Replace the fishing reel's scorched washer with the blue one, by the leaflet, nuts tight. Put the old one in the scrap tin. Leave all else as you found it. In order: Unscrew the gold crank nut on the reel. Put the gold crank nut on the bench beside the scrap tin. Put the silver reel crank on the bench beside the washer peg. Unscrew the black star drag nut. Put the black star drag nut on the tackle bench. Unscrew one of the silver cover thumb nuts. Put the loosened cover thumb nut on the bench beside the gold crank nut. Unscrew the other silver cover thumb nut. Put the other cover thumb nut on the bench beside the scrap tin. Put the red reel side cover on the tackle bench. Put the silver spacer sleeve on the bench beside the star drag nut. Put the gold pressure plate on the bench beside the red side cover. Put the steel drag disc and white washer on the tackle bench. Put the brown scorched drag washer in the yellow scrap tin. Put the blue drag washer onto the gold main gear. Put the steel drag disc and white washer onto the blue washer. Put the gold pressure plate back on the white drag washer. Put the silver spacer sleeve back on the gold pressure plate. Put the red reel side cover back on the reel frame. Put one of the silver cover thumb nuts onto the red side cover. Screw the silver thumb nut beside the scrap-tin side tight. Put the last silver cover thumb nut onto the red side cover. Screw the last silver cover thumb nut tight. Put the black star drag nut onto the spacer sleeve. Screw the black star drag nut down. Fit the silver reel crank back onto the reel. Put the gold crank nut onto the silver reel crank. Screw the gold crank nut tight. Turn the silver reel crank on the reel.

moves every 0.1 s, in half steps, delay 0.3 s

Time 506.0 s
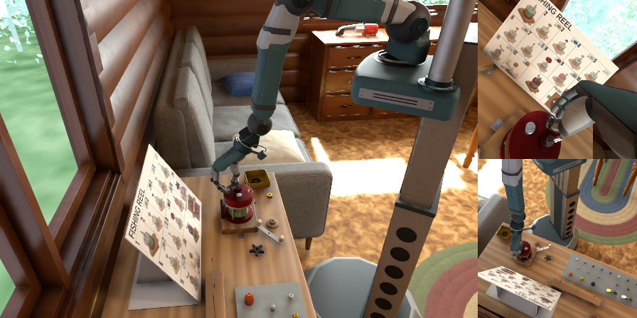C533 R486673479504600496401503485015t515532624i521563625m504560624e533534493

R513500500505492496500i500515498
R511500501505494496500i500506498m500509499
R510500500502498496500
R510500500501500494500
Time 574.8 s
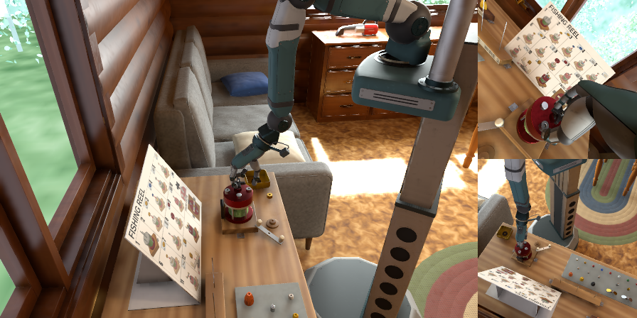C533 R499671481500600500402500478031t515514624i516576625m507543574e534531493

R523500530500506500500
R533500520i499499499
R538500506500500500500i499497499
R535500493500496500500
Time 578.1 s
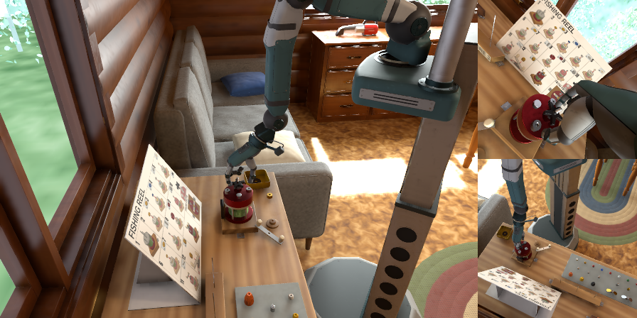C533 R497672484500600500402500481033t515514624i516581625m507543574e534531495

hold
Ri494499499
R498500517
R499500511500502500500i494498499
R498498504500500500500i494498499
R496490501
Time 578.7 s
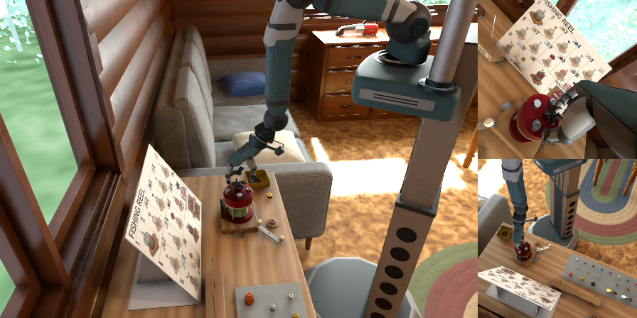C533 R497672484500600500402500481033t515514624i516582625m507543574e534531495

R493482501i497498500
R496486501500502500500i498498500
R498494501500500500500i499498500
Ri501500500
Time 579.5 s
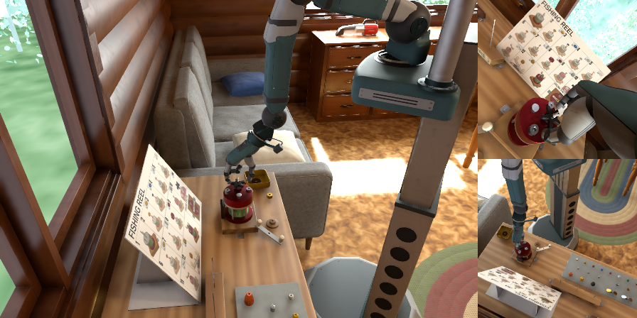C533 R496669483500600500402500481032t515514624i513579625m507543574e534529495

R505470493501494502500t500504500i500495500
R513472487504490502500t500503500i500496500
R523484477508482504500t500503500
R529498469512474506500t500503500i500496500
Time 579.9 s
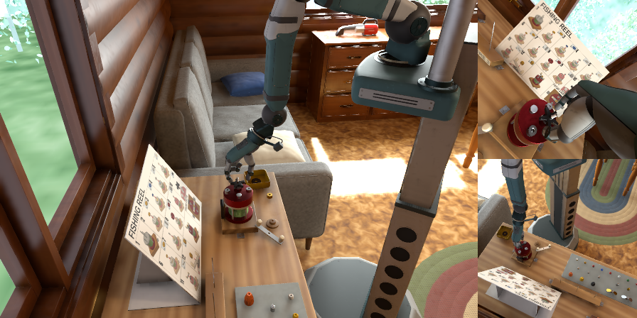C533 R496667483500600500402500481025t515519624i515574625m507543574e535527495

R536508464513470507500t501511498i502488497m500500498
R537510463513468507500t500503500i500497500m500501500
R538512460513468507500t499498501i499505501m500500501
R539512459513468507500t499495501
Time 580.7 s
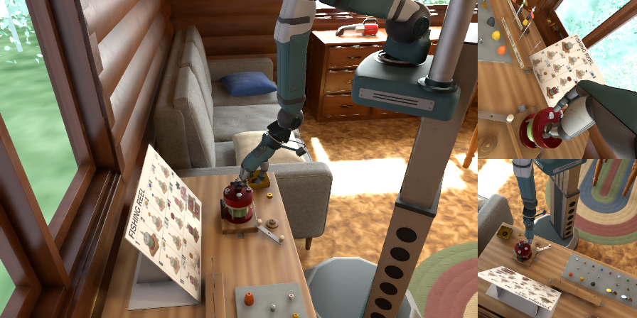C533 R507665472489599513415498447017t515524624i515569626m507543575e538525484

R536560464512470509500
R531578468509474508500
R521588478507484505500
R511588489502492503500
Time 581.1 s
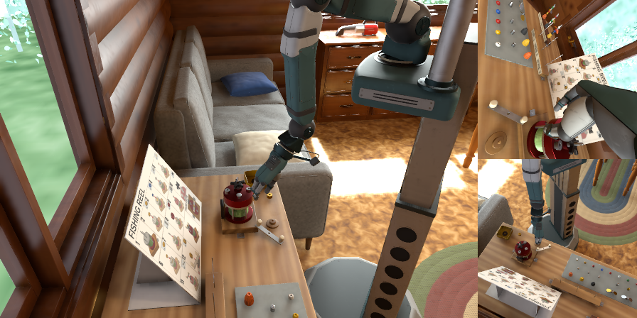C533 R514671464479596519429499429019t515523624i515570626m507543575e540532476

R506570495
R503550498
R502526499
hold
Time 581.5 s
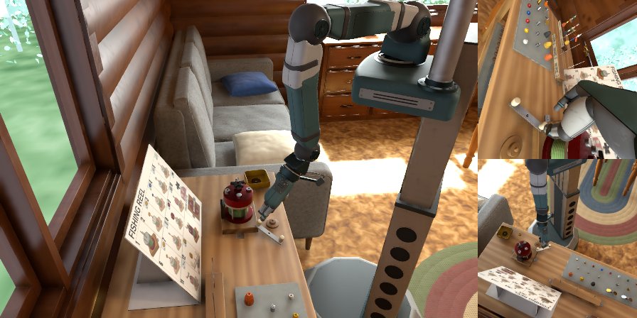C533 R518686460473594521439500421019t515523624i515570626m507543575e539550470

R500498500500500500500
hold
hold
hold
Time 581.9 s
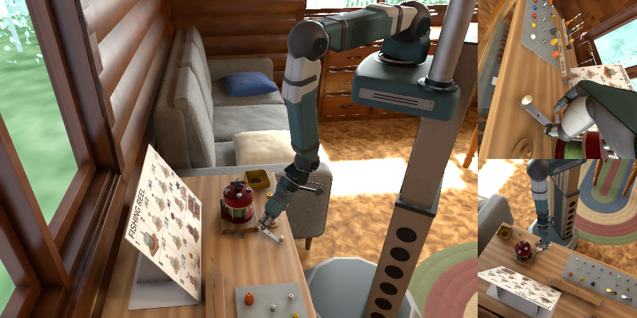C533 R519695460473594520440500420019t515523624i515570626m507543575e539557470

hold
R500500500
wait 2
R505524496500498500500
R506546495501496502500
R506552495501496502500
R503540498
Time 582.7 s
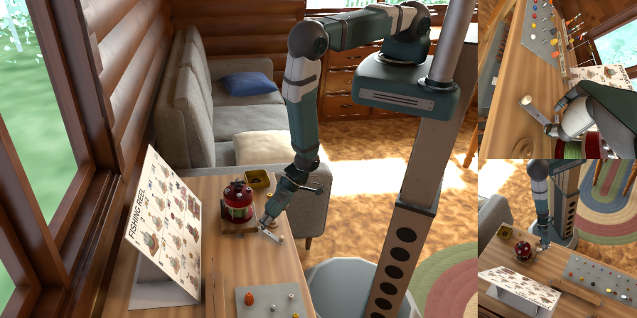C533 R519695460473594520440500420019t515523624i515570626m507543575e539556470

R502522499
hold
R500500500
hold
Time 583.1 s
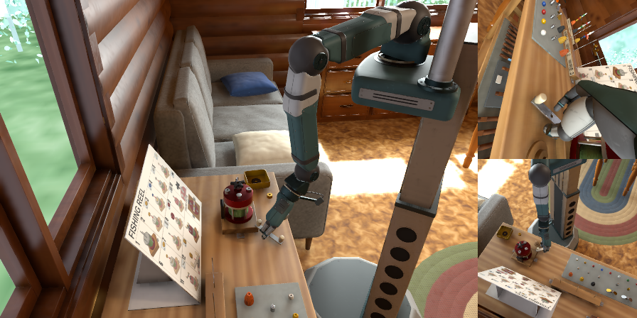C533 R520705459472594521441500419019t515523624i515570626m507543575e540566469

Rt500506500i500493500
Rt500513500i501487500
Rt500512500i501488500
Rt500504500
Rt501502499i501495498
Rt501509497i502488496m500500498
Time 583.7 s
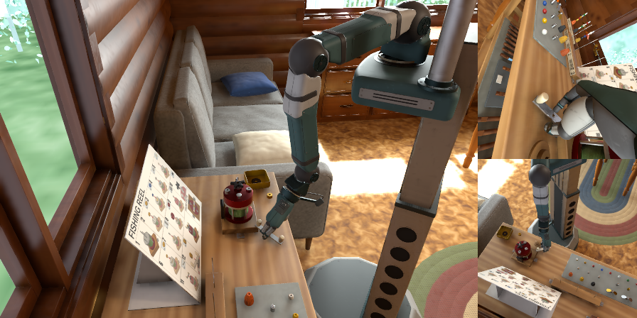C533 R520705459472594520441500419010t515529625i515564626m507543575e540567469

Rt502517494i503484494m500500497
Rt502517494i503483493m500500497
Rt501514495m500500497
Rm500500497
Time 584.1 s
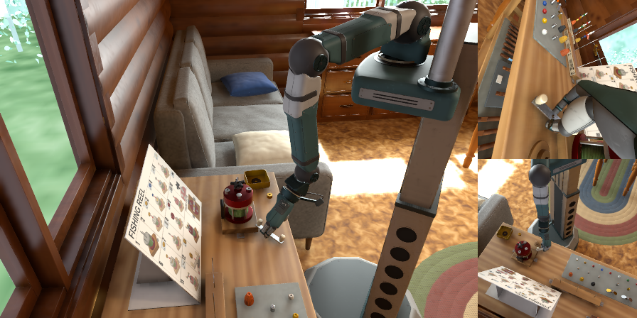C533 R520705459472594520441500419001t515533624i516556625m507543574e540567469

Rm500500497
Rm500500497
Rm500500497
hold
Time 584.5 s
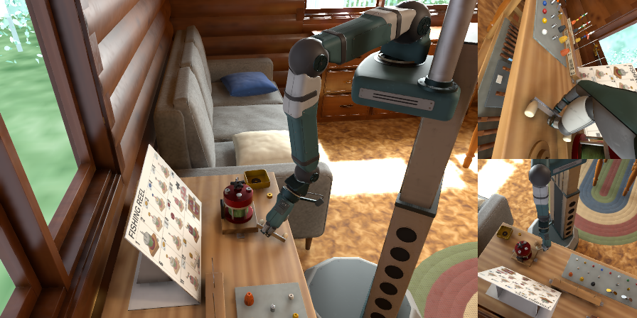C533 R520705459472594520441500419000t516538623i518552624m507543570e540567469

Rt502513495m500500497
hold
R500496500
R500494503m500501498
R497496505500502500500
R495498509
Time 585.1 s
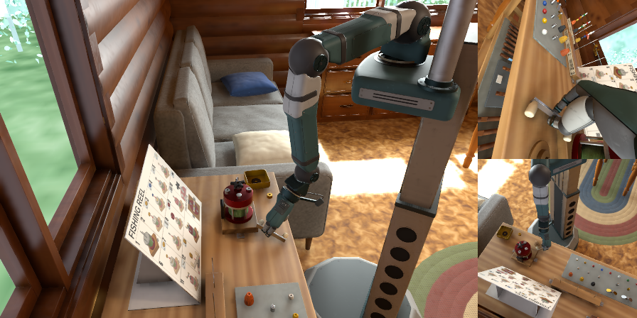C533 R520705459472594520441500419000t516538623i518552624m507543565e540567469

R494500512500504500500
R494500512
R496502511500502500500
R498504507
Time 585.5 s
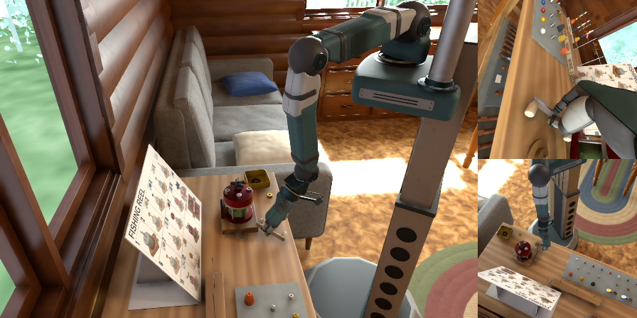C533 R519704460472594521441500420000t516538623i518552624m507544563e540566470

R500504503
R500502500500500500500
hold
hold
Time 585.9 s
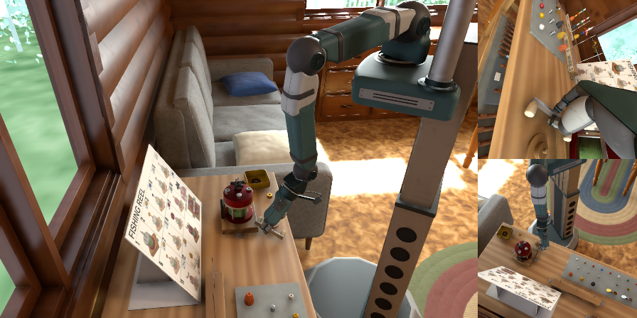C533 R518705462472594521439500421000t516538623i518552624m507544563e539566472

hold
Rt501506498i500494498
Rt499500500i500499500
Rt500498500i500502500
hold
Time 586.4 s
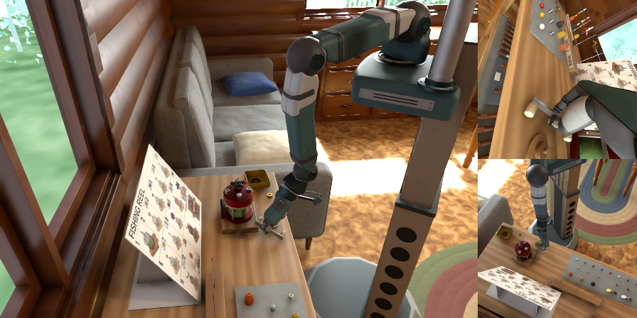C533 R518705462472594521439500421000t516538623i518552624m507544563e539567472

hold
hold
hold
hold
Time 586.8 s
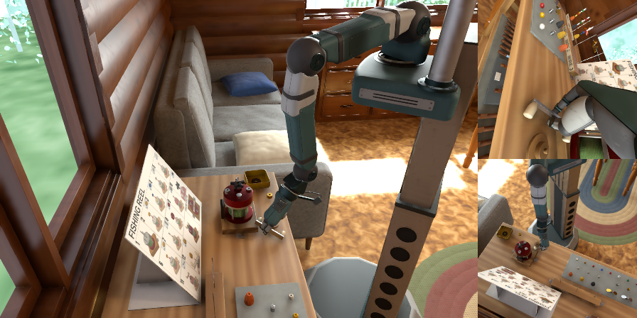C533 R518705462472594521439500421000t515536623i518554624m507544563e539567472

hold
hold
R500496500
R503492498
R503490498
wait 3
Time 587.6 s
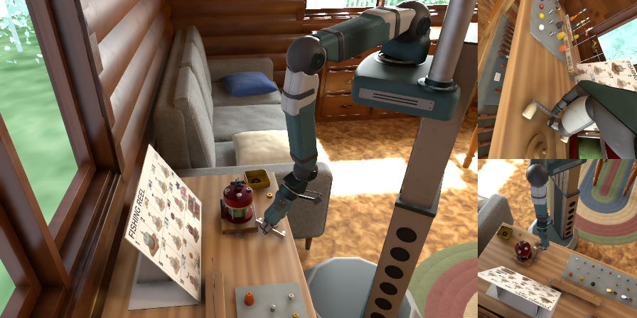C533 R518704462472594521439500421000t515536623i518554624m507544563e539566471

hold
hold
hold
hold
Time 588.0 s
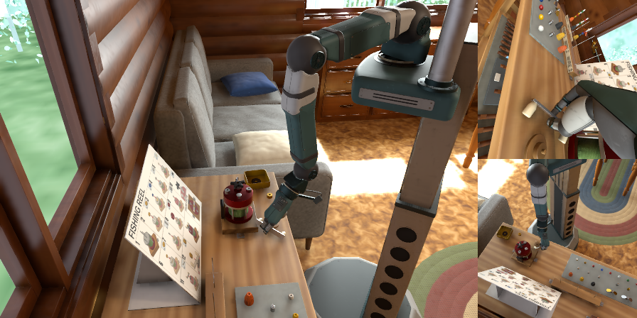C533 R518704462472594521439500421000t516536623i518554624m507544563e539565471

R500504500
R500508500
R503508500
hold
R500500500
hold
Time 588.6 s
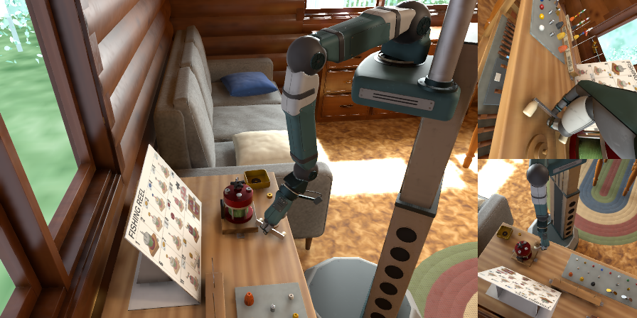C533 R518705462472594521439500421000t516536623i518554624m507544563e539566471

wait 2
Rt500491501i499510501m500499503
Rt500490501i499512501m500499507
Ri498511501m500500505
Rm500500506
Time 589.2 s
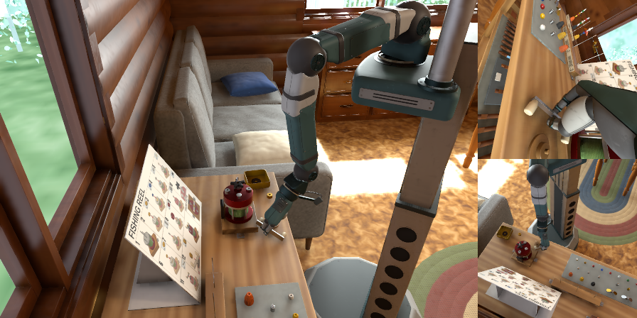C533 R519705462472594521439500421000t516535623i518555624m507544563e539567471

Rm500500505
Ri499501500m500500502
Rm500500502
hold
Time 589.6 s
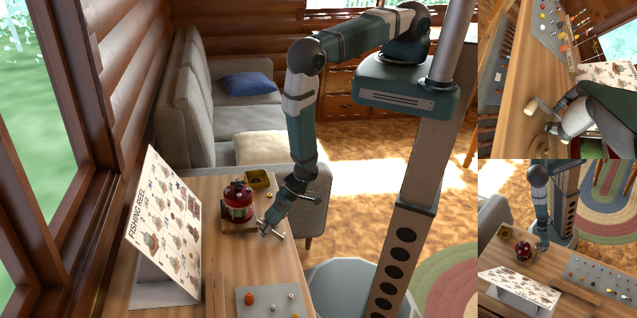C533 R519705462472594521439500421014t515526624i516567625m507543571e539567471

Rm499500502
hold
R500496500
R500490500
R500490500
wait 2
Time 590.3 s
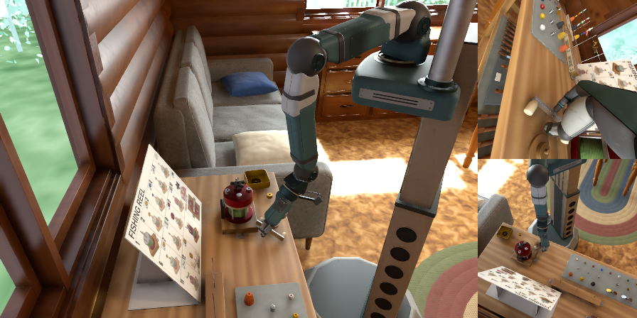C533 R519705462472594521439500421015t515526624i515568625m506543574e539566471

hold
hold
hold
R500498500
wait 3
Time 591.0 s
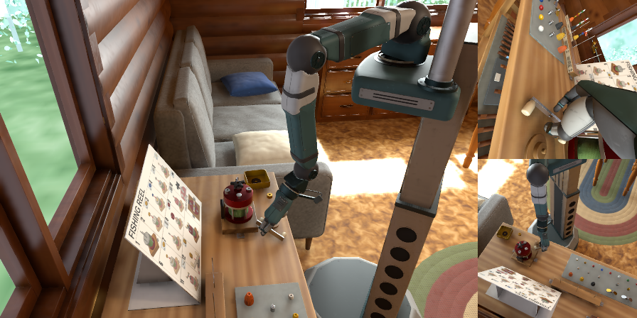C533 R519704462472594521439500421015t515526624i515568625m506543574e539565471

R503500498500498500500
R505500496
R504500499
hold
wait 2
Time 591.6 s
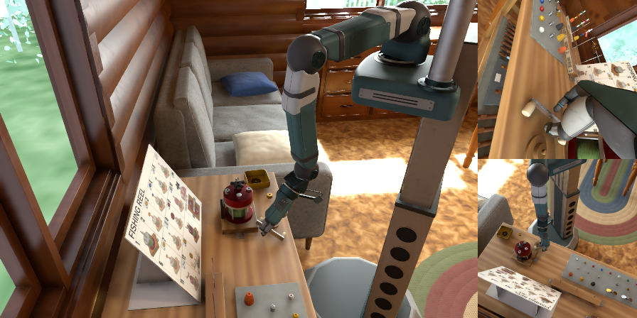C533 R519703461472594521440500420015t515526624i515568625m506543574e539565471

Rt500504500i500496500
hold
Ri500496500
Rt499503500i500496500
Rt499503500i500496500
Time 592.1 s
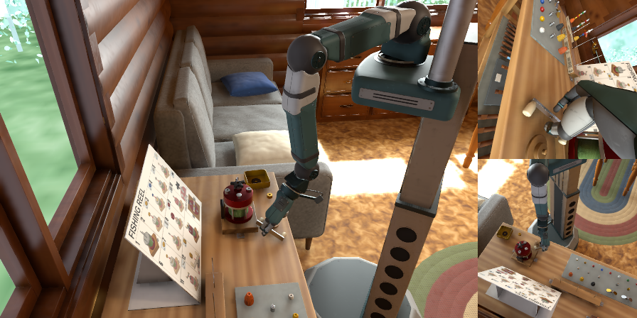C533 R519703461472594521440500420012t516528624i515566625m506543574e539565471

Rt500503500i501495500
Rt500503500i500495500
Rt500503500i500495500
Rt500503500i500495500
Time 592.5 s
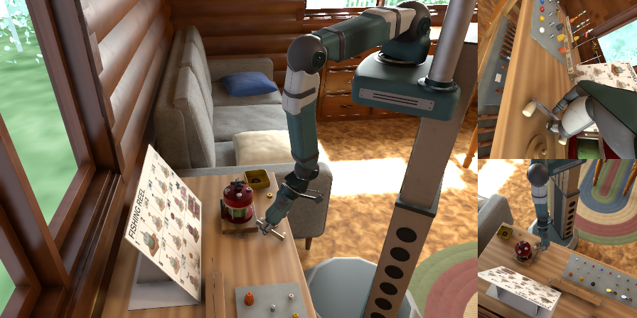C533 R519703461472594521440500420006t515531624i515562625m506543574e539565471

Rt500503500i501495500
Rt500503501i501495500
Rt500504500
Rt500501500
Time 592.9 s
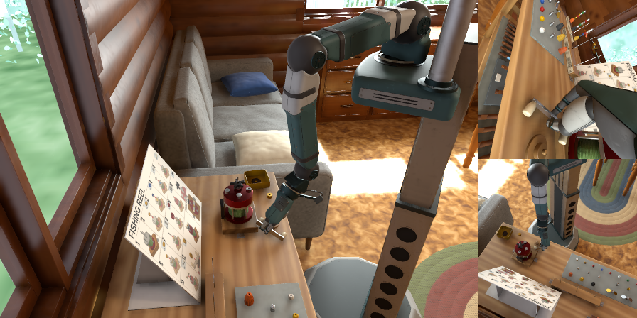C533 R519703461472594521440500420000t515535624i516555626m506543574e539565471

Rt501506498i501493498m500500499
Rt501511496i502487495m501500497
Rt502516494i503484493
Rm500500497
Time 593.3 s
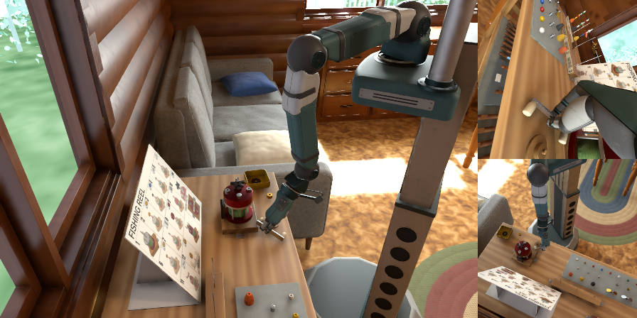C533 R519703461472594521440500420000t515536625i517553626m506543574e539565471

Rt501516494i500484493m500500497
Rm500500497
Rt505511496i497488495m500500497
hold
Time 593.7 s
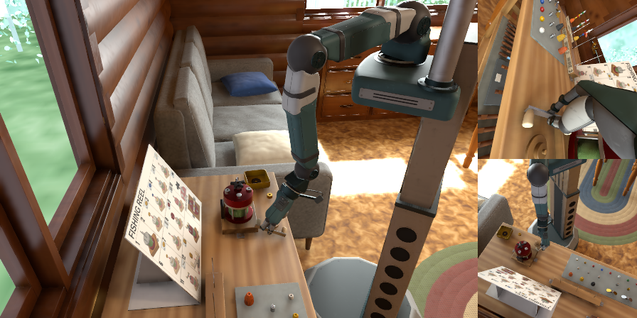C533 R519703461472594521440500420000t514540623i524548625m506543570e539565471

Rm500500497
hold
Ri502491496m500500497
Rt510515496i502489495m500501498
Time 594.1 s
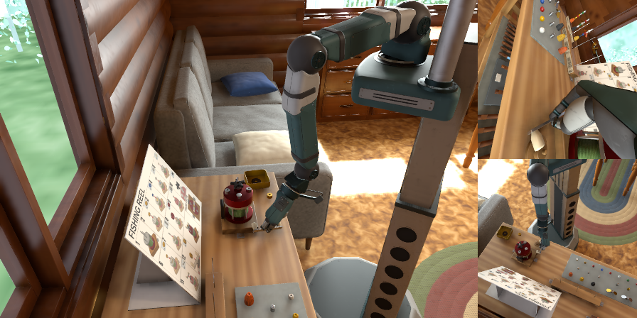C533 R519703461472594521440500420000t507540622i518546624m506543567e539565471

hold
R500496500
R500488497499502498500t511515496m500501499
R498486491495506497500
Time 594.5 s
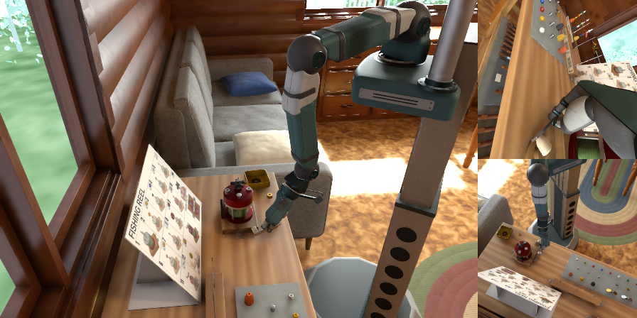C533 R519703461472594521440500420000t507542622i519545624m506544564e539565471

R498492481490512490500
R499498473486518485500
R498502468483522485500t512515495i502488494
R497504467483522485500
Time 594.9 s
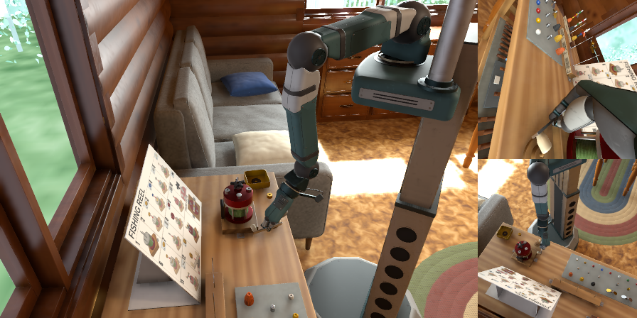C533 R519702460474595520438499422000t506543623i518545624m506545563e539563470

R500504467482524484500
R500506467482524484500t511511497i501494497m500500501
R499508470485522484500
R499512476489516489500
